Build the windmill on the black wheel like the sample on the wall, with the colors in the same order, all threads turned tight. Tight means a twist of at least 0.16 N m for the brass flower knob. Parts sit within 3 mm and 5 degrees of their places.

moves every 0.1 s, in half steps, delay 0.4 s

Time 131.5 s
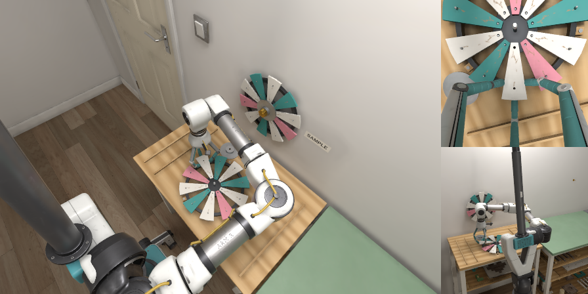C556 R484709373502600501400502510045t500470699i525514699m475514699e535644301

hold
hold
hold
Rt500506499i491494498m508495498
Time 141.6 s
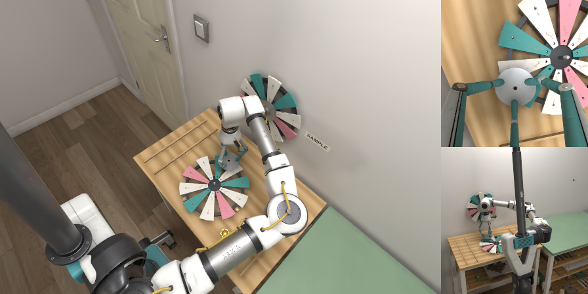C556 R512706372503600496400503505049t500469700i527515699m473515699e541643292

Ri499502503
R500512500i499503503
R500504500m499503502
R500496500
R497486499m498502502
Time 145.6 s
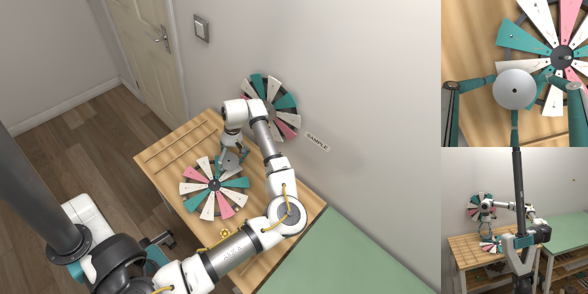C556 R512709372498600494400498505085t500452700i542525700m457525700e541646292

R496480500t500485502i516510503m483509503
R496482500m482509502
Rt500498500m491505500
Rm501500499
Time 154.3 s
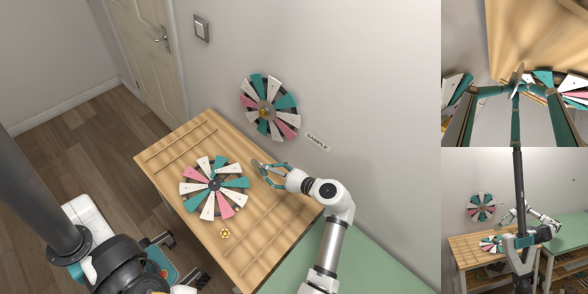C556 R544692353447557563427507432000t500493698i504503699m498504699e548679230

R514522479559434430500
R507518487552442438500
R502516495542452450500
R497510499529464465500
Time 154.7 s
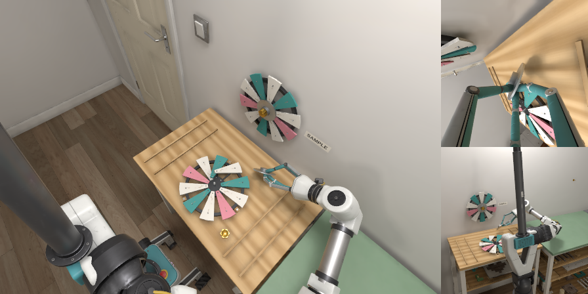C556 R548695348446557562474558423000t500493698i504503699m497504699e547682229

R496504502520476477500
hold
R497498499
hold
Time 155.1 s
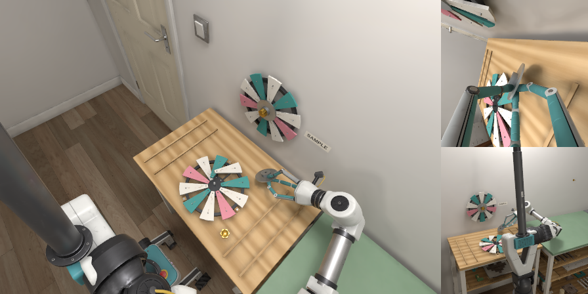C556 R551699345446558561526580446000t500493698i504503699m497504699e546685229

R497498499502500499500
hold
hold
R497506499t500520492i473483485m526482485
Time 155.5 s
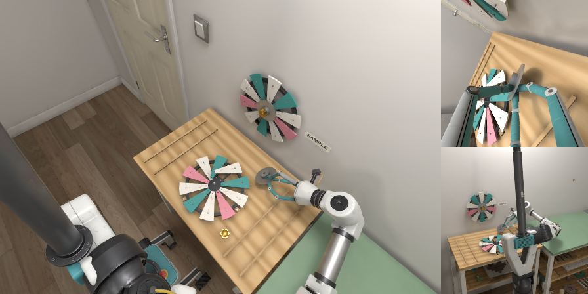C556 R551700345445559560539581456000t500493698i504503699m497504699e545686230

R497518499t500518493i475485487m524484487
R497526499t500517494i477486488m522485488
R497526499t500516494i478486489m521485489
R499524498i479487489m520486489e498502496
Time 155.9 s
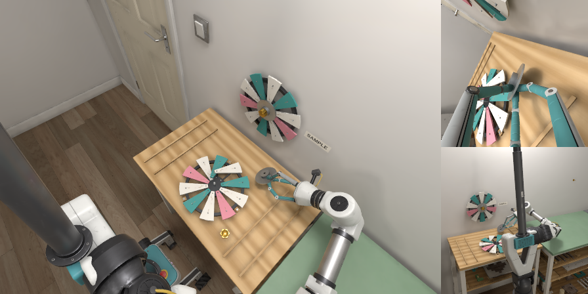C556 R551700345446558560539581457000t500493698i504503699m497504699e545686229

R502522495t500515494e499500494
R504518491t500515495i480487490m519487490e499500494
R506516490i480488490e496506497
R504514491
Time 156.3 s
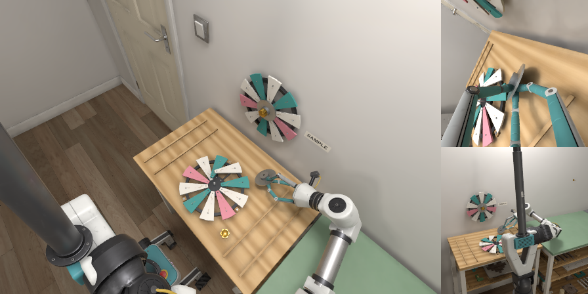C556 R551704345445558560539581457000t500492698i504503699m497504699e544687229

R504512494t500514495m518487490
R500508496499500498500
Ri481487490
hold
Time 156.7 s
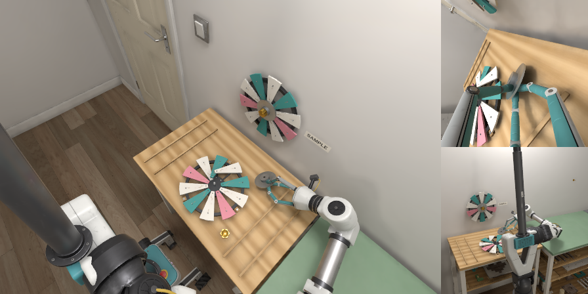C556 R552708344445558560539581457000t500492698i504504699m497504699e544688227

hold
R499502498493500495500t500507498i490493496m509493496
R501504497488500490500t500500501i499500500m500500501
R500504496484500486500t500499500i501500500m499500500
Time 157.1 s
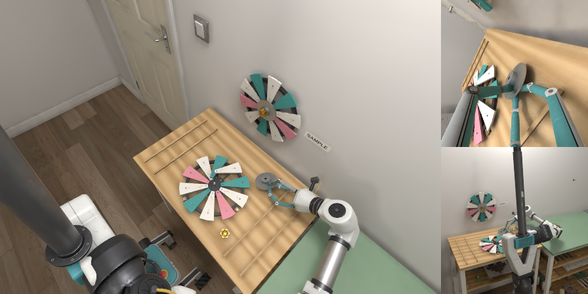C556 R553710343446558560539581457000t500493697i504504699m497504699e544688226

R500502496483500484500t500498500i501500499m499500499
R502500495483500484500t500498499i501500499m499500499
R502500495480500483500t500498499i502500499m498500499
R503498496480500483500t500490501i510504500m489505500
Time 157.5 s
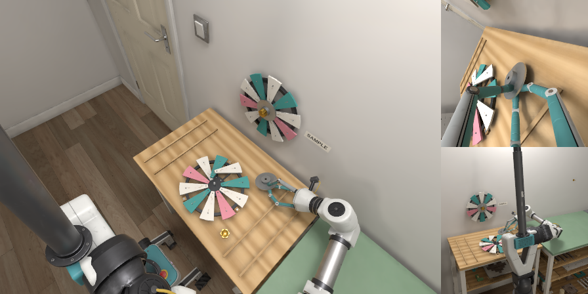C556 R553711343447561559541579455002t500492698i505505700m496505700e544687227

R501494497479500481500t500486502i514506500m485506500
R501494497479500481500t500487502i514505500m489504500
R500494496479500481500t500495501i509503500m496501500
R503496492485500488500t500501500
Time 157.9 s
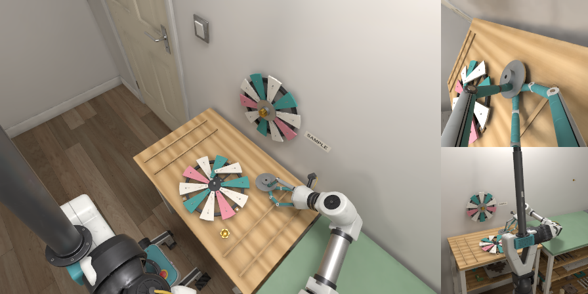C556 R554713341453572552548570447007t500489698i507506699m494507699e546683228

R507496487492500493500t500504500i501501500m501499500
R511494486i497500500
R513490482t500502500i496500500
R511480486i496499500
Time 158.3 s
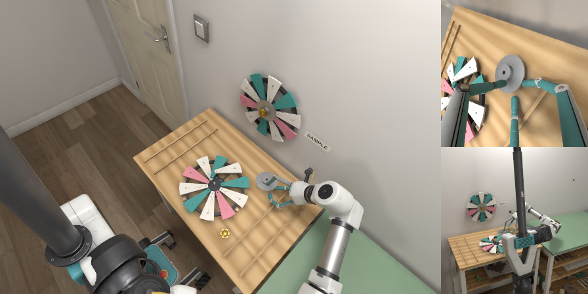C556 R555713340462582542555557439036t500474700i522512699m481511699e548679231

R507468487
R504460494
R501460497
R499472498
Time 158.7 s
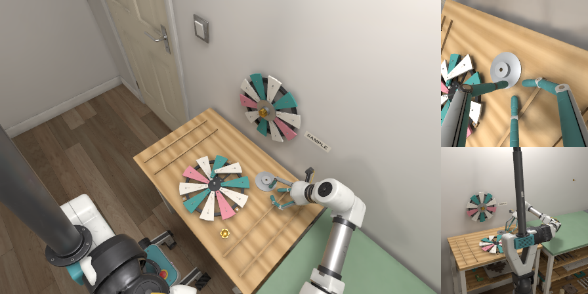C556 R557713338464585539557553437032t500478700i521512699m481511699e548677231

R497484499
hold
hold
hold
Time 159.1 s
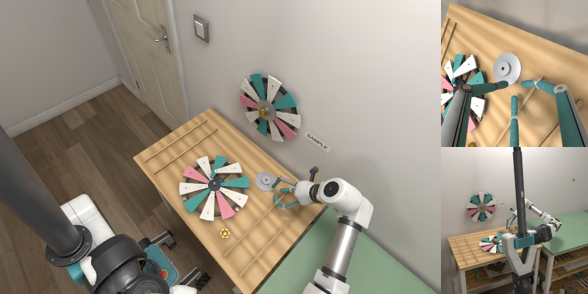C556 R559707336464585539557553437030t500478700i519511699m481511699e549675231

R480492514494498496500t500497500i502501500m497502500
R459486530487498493500t500491500i507504500m492505500
R428482557477496489500t500487500i511507500m488507500
R404484573470494486500m491505500
R382488591462492483500e508466641
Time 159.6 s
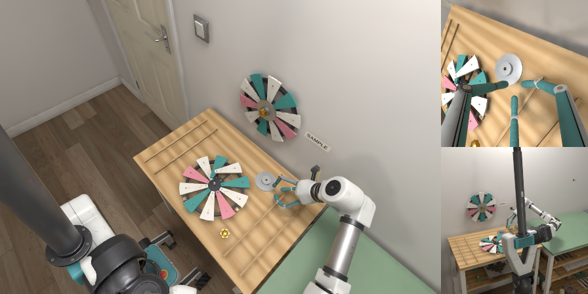C556 R559705336464585539557553437030t500478700i519511699m481511699e549674231

R372492598459492480500e503436653
R371496599459492480500e492420658
R380500592461494481500e479412654
R399506575470494484500e471422629
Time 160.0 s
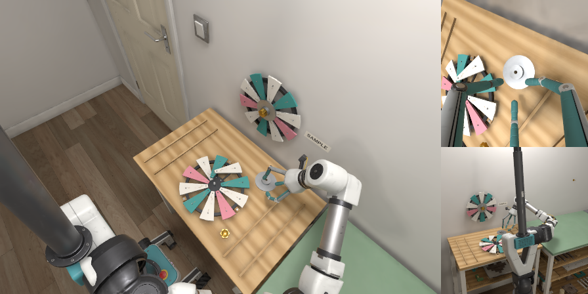C556 R549704343468590529561543433055t500466700i529517699m470517699e551672243

R424510558476496488500e470440600
R454510532487498491500
R477508516
R491504504499500498500
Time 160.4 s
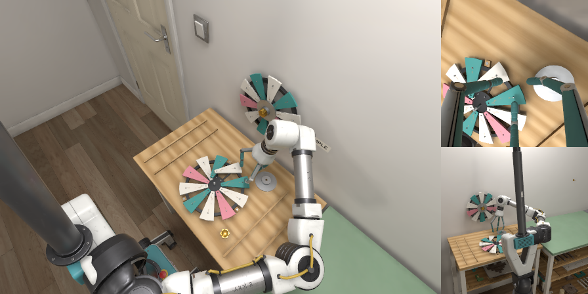C556 R528704358478597504568518429058t500465700i530518699m469518699e550660270

hold
hold
R497508499
R497518499503498501500
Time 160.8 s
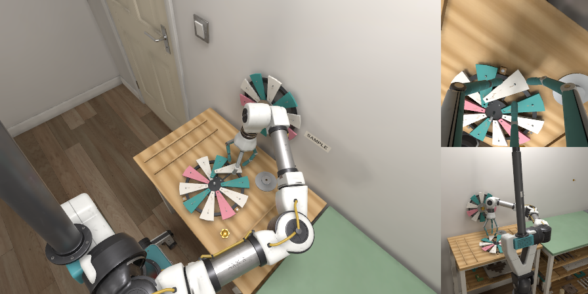C556 R519706365485599493570505428058t500465700i530518699m469518699e545652284

R499524498
R499524498
R497518499
R497512499
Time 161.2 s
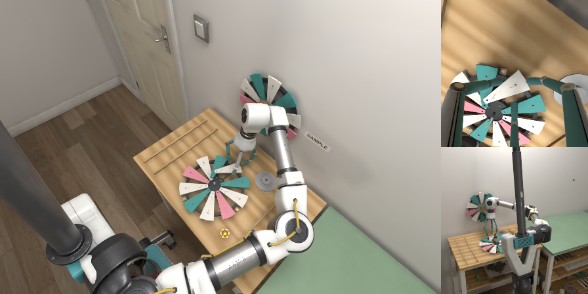C556 R519707365485599493570506428058t500465700i530518699m469518699e545652284

R497506499
hold
hold
hold
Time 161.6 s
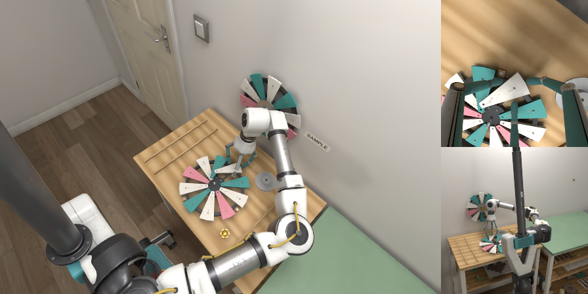C556 R519711365484599494570507429058t500465700i530518699m469518699e546654283

Rt500506500i496497500m505497500
Rt500511500i491494500m510495500
Rt500502500i499499500m501499500
Rt500504499i494497499m505497499
Rt500508498i488493497m510493497
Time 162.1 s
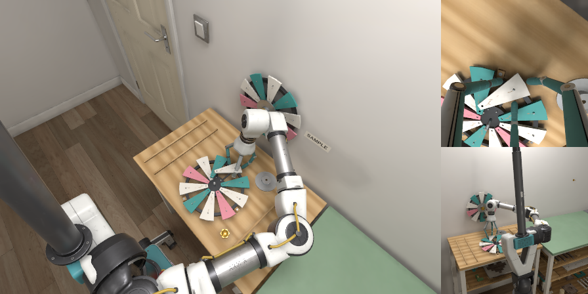C556 R519712365484599494570507429057t500465700i530518699m469518699e546655283

Rt500510498m511494497
R496496500t500509498
R496492500
R496486500m509494497
R497478499m509493497
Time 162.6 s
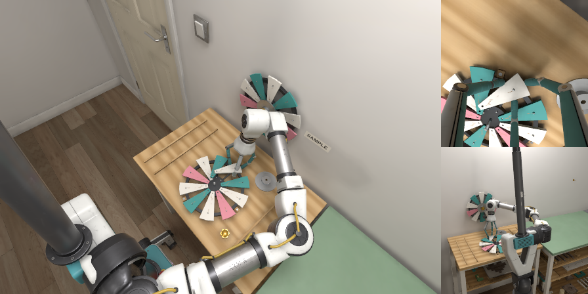C556 R519712365484599494570507429046t500470699i526515699m475515699e546655283

R496476500501494497500
R496480500504484496500
R496484500507468492500
R496484500511454490500
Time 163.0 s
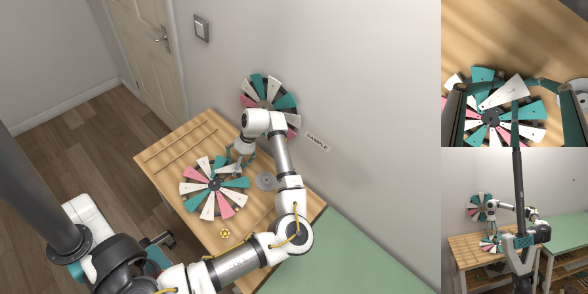C556 R519711365484599494570507429046t500471699i526515699m476515699e546654283

R495486498514446488500
R493494499514446488500
R495502498512456492500
R496504500508470494500
